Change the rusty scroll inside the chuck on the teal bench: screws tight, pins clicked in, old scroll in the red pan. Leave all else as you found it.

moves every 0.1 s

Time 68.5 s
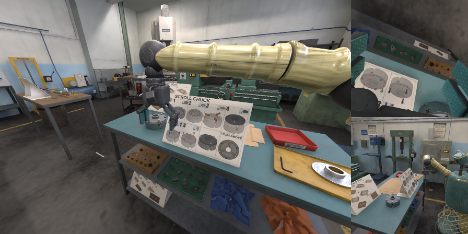C524 R484549352499600500407499537112e596505310 E522524

hold
R500498500
R500493500e500493500
R499486499e500486500
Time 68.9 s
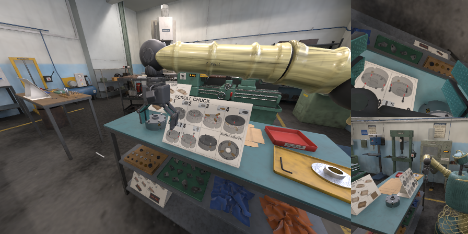C524 R484549352499600500407499537112e596506310 E522524

R499480499e500480500
R499476500e499478499
R500475500e499478499
R500478500e500480500
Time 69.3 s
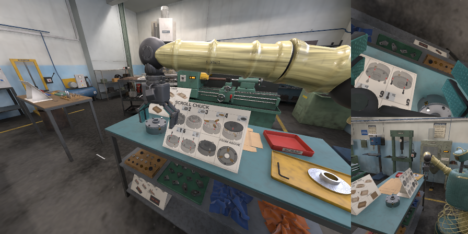C524 R484548352499600500407499537112e596505309 E522524

R500479500e500479500
R500480500e500479500
R500479500e500479500
R500479500e500479500
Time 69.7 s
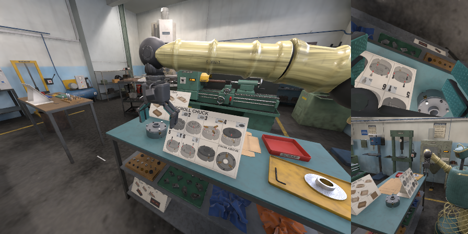C524 R484548352499600500407499537112e596506309 E522524

R500480500e500480500
R500481500e500481500
R500481500e500481500
R499480500e500480500
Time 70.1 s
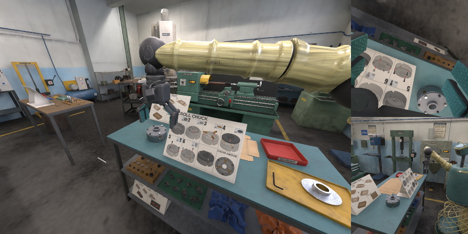C524 R484548352499600500407499537112e596506309 E522524

R499479500e500479500
R500481500e500480501
R500485500e501481501
R500491500e501487501
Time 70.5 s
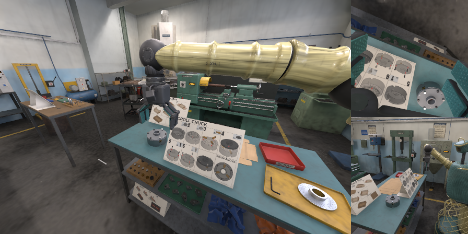C524 R484549352499600500407499537112e596506310 E522524

hold
hold
hold
hold
hold
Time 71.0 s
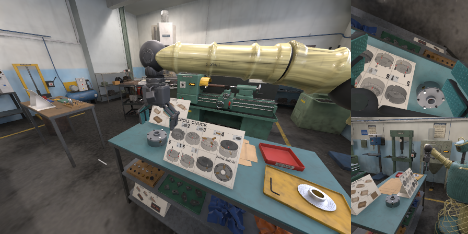C524 R484550352499600500407499537112e596505310 E522524

B501500503
B505500511
B511500524
R499501501 B518501538
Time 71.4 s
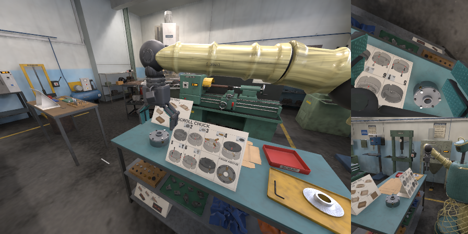C524 R484549352499600500407499537112e596505310 E522524

R498501502 B523501550
B528501558
B532502567
R499500500 B534502574
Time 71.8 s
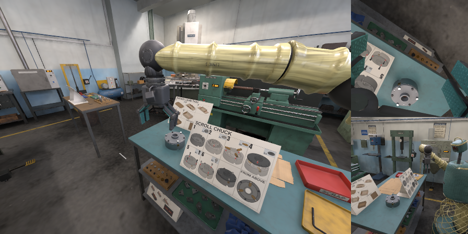C524 R484549352499600500407499537112e596505310 E522524

B535503576
B535503575
B535502572
B532502564
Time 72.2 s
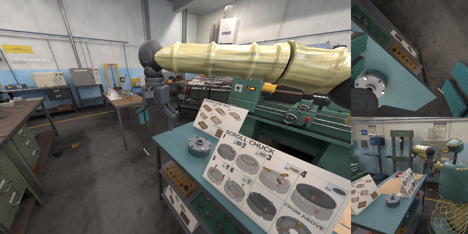C524 R483550352500600500407500537112e594505314 E522524

B528502560
B523501550
B518501538
R502499498 B512501525
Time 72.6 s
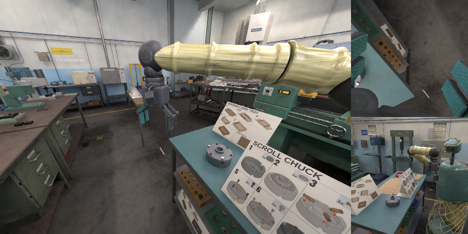C524 R483550352500600500407500537112e596505309 E522524

B506500512
R501499499
hold
hold
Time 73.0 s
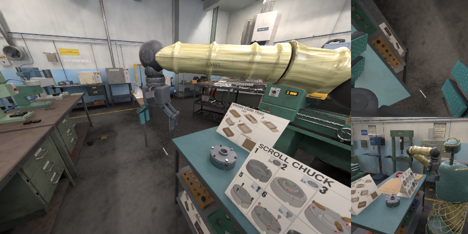C524 R484549352499600500407499537112e596505310 E522524

hold
hold
hold
E499500
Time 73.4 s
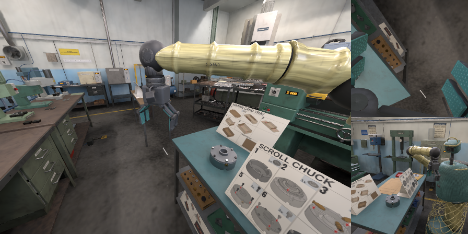C524 R484549352499600500407499537112e596505310 E522524

E484506
E456517
E421530
E393540
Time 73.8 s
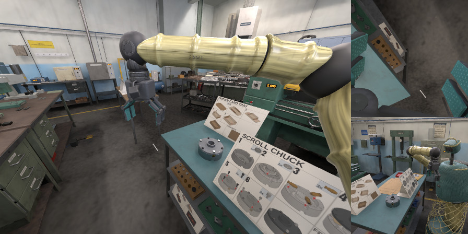C526 R472549350499600500404499527112e588504319 E516526

E380545
E384543
E406535
E441522
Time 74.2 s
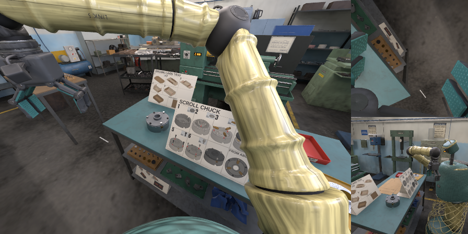C537 R418545323499600500402499479112e535501351 E488537

hold
hold
hold
hold
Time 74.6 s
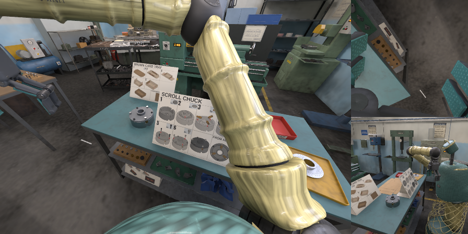C540 R405544311499600500407499464112e517500356 E480540

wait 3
R499500501
R498501502501501501500
R496502505501503503500
R493503508502505504500
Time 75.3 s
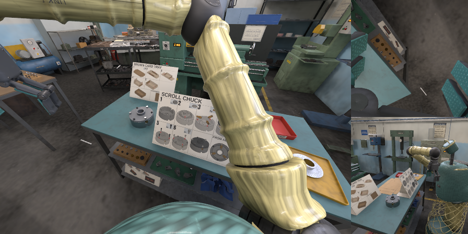C540 R404544312498600501406498466112e517500356 E480540

R491504511502506505500
R489505513503507507500
R487506517504508509500e506503504
R485505520504509510500e506504505
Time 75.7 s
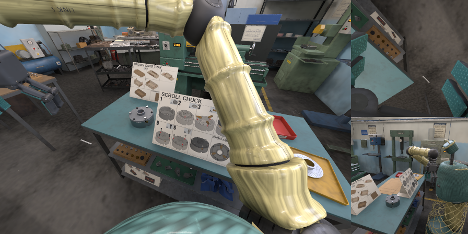C540 R399547319487599507403488478112e519500357 E480540

R483505522504510512500e507503505
R481505524504511513500e509502504
R481504527504512515500e510503505
R480503530504512516500
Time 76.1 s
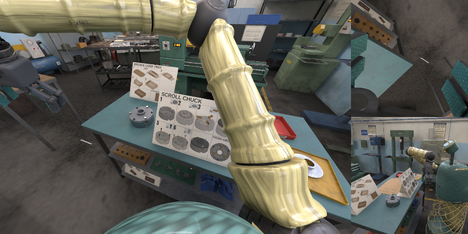C540 R390549330469594516405470493112e522502359 E480540

R479501532504512518500
R479500533504511519500
R479498533504510520500
R480497533503509521500
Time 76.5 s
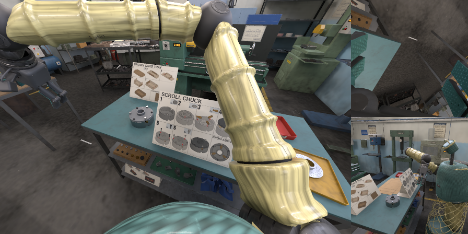C540 R382549342451584525414449504112e526503361 E480540

R481495532502508522500e515504506
R483493530501506522500e516503505
R485491527501504523500e517504505
R487492524500502523500e517506506
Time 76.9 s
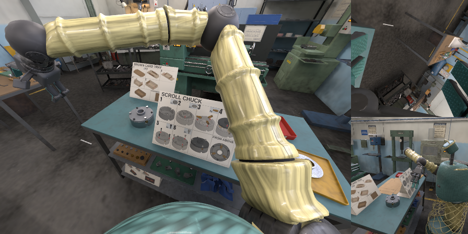C540 R374546356428561533439422511112e532505364 E480540

R489493521499500522500e517507507
R491493516498497521500e517507507
R493496509497494519500e516505505
R495500504495492517500e514504504
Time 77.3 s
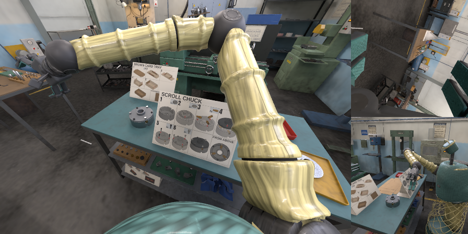C540 R371543362413541528460409512112e539507366 E480540

R495505499493490514500e510501501
R495511495492488510500e505496498
R494516492490488506500e497489493
R493521491489489501500e489482488
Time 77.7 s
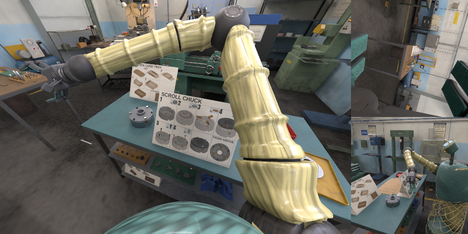C540 R368549360405530507472406519112e540505365 E480540

R492525493488491496500e482477482
R493526497488493492500
R496526501488495489500e474470472
R500524505489497487500e472468469
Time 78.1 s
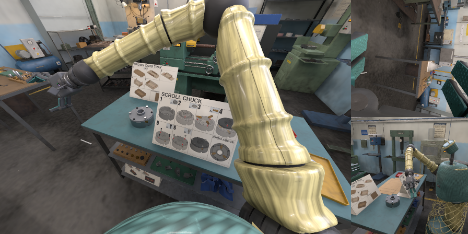C540 R366560359409541492459415532112e532495356 E480540

R505523509490499484500e472468466
R510521514490501482500e473470465
R515518517490504482500e475474465
R519515519491506482500e477476466
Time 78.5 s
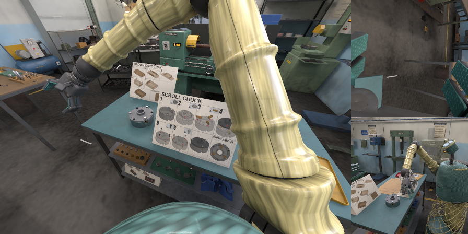C540 R371569366422561486440434546112e521484343 E480540

R523514519492507481500e478480468
R526512519492509481500e481483472
R528511519492511481500e483486475
R530509519493512481500e485488478
